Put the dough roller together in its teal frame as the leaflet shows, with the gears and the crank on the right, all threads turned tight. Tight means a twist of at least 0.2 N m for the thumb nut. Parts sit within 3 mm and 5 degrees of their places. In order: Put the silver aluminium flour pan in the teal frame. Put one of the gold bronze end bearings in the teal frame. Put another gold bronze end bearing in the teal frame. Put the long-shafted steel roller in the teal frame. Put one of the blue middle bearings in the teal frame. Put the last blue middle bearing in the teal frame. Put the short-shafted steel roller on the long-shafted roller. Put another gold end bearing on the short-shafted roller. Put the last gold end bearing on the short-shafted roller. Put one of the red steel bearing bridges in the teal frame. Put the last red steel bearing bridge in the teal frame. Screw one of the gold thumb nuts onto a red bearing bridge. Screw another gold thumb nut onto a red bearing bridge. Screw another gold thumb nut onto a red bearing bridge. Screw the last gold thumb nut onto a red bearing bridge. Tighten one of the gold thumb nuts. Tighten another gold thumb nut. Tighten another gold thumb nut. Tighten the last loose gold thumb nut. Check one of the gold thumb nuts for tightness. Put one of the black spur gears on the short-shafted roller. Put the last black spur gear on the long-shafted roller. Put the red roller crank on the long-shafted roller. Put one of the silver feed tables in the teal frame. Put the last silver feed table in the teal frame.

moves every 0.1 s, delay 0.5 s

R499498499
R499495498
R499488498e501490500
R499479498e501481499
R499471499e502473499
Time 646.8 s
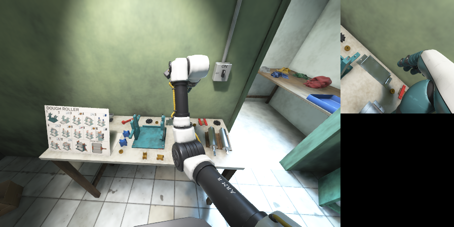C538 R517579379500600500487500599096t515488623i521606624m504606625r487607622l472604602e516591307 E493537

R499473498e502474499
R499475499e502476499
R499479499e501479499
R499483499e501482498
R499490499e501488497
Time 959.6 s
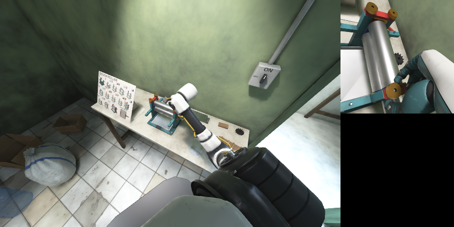C548 R508629379500600500465500594018t515523624i515570626m506543574r490540566l479540559e556622300 E466547

R498499498
hold
hold
hold
R499491499
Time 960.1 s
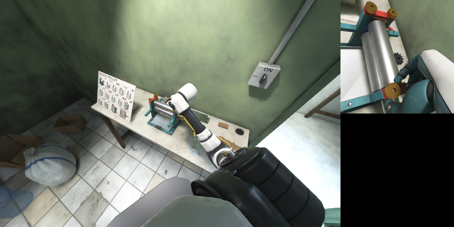C548 R508629379500600500465500594018t515523624i515570626m506543574r490540566l479540559e555622300 E466547

R499485499
R499486499
hold
hold
hold
hold
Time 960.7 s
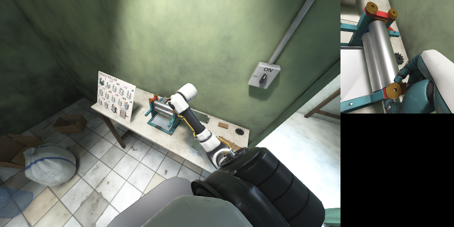C548 R507628378500600500465500594018t515523624i515570626m506543574r490540566l479540559e555622300 E466547

hold
R500499499
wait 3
Rt500499500i500502500m500500501
Rt500492501i501511501m499501509
Rt500479501i503522501m498514534
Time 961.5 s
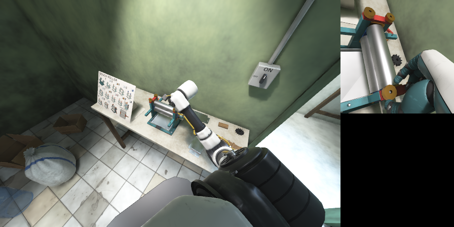C548 R508625378500600500465500594018t515523624i515570626m506543574r490540566l479540559e555621302 E466547

Rt501473500i506529499m499543547
Rt501473498i504523498m499557540
Ri506515497m502549517
Rt500491498m502524502
Rm501510499
hold
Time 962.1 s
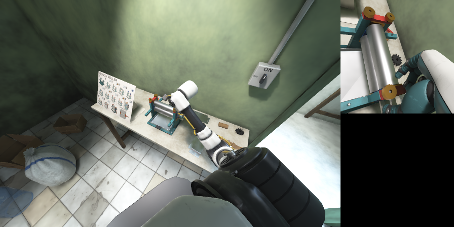C548 R508625378500600500465500594041t515510626i517586627m505548597r490540566l479540559e555621302 E466547

R497487501500499500500t500511501i500490500m500487500
R492468503500497500500i500490500m500487500
R481462510501493500500t500515501i500490500m500488500
R466475518500489500500t500512500i500491499m500488500
R455490524500487499500t500513500i500489500m500488500
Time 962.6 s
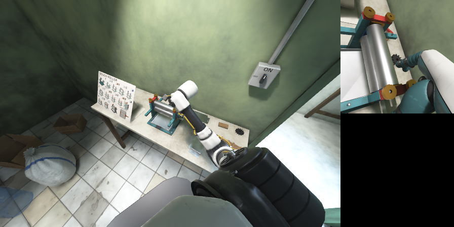C548 R508625378500600500465500594096t515488623i523603625m506604625r490540566l479540559e555621302 E466547

R450500526500486499500t500513500i500489500m500488500
R450506526501485500500t500512500i500488500m500488500
R453510525501485500500t500510500i500488500m500489500
R458511523501487500500t500508500i500495500m500495500
R464511520501489500500t500502500i500495500m500497500
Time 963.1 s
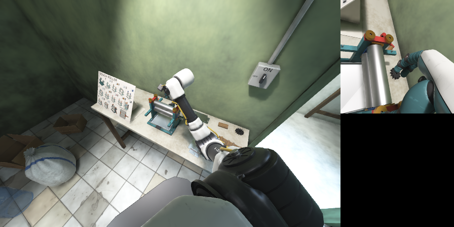C548 R498614384500600500455500589067t515505624i523588625m506587625r490540566l479540559e543618310 E466547

R471511516501492501500t500503500
R479512511501494501500t500502499i500496499m500497499
R488509506t500511498i500493499m500493499r500500498l500500498
R495504502501499500500t500501500i501500500m501500500r500500501l500499500
R499499499i500502501m500502501r500500501
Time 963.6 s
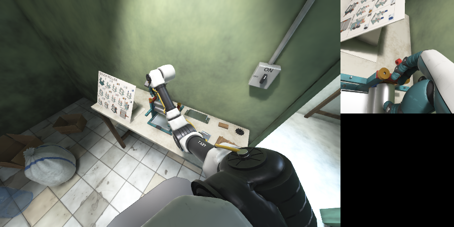C548 R475618397501600500434501575036t515521624i523573626m506572625r490540566l479540559e517610316 E466547

hold
Rl500500501
hold
hold
R500504499
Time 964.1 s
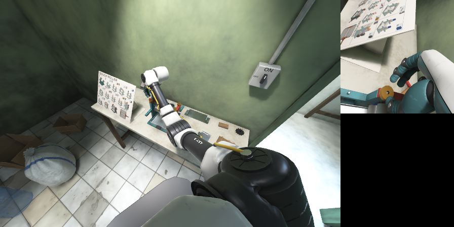C548 R467623402500600500429500570026t515527624i524568625m506568625r490540565l479539559e511605318 E466547

R500509498
R500511498
R499509499
R499507499
R499504498
R500501498
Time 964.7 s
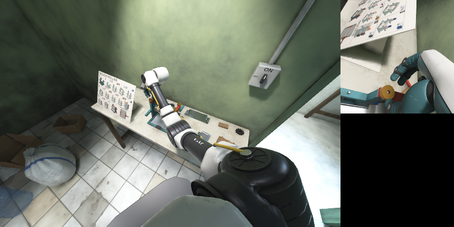C548 R467624402500600500429500570032t515524624i523570626m506570626r490540566l479539560e511606317 E466547

hold
hold
hold
hold
hold
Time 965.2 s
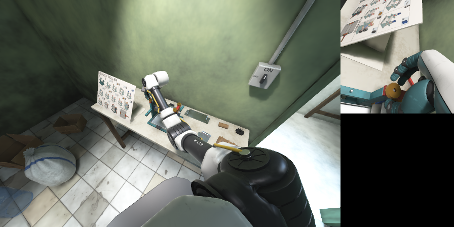C548 R467629402500600500429500570032t515524624i523570626m506570626r490540566l479539560e511607316 E466547

R500497498
hold
R500498498
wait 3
Rt500505500i500493500m500495500
hold
Ri500493500m500494500
Rt500504500i500498499m500494500
Rt500501500m500494500
Rt500504499i500494499m500497499
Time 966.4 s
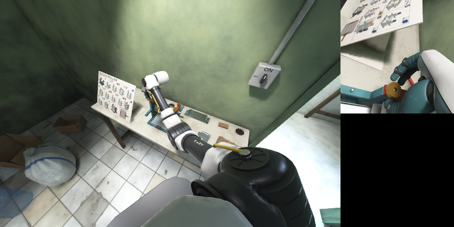C548 R467629401500600500429500570032t515524624i523570626m506570626r490540566l479539560e512608316 E466547

Rt501515495i499489497m500493496r500500497l500501498
Rt502523492i498485496m500489494l501500497
Rt502521493i498487496m500490495r500500497l501501497
Rr500500497l501501497
R500498498500504500500r500500497
R500498498500512500500t502523492i497486495m499489495r500500497l500500498
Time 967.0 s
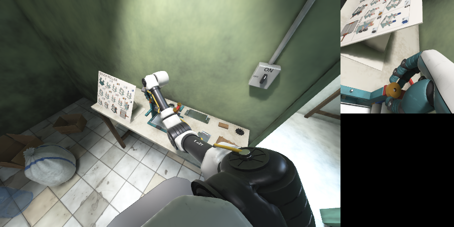C548 R467629401500600500429500570021t515528625i524565626m506564626r490540566l479539560e512608316 E466547

R500498498500518500500t502521493i497487496m499490496r500500497l500500498
R500498498500520500500t503520493i497488496l500500498
R500498498500520500500r500501497l500501498
R501498499500520500500t504521493i497487496l500501498
R501498498501521500500t503520494
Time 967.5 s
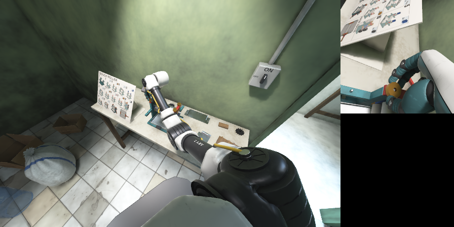C548 R467629401500600500430500571018t515530624i525563626m507563625r490540562l479540556e511608316 E466547

R500498498501521499500t503520493i498487496r499501498l500501498
R500498498500520499500m500491496
R500498499500520500500
R500498499500520500500r500502499
R500498498500520499500t502520493
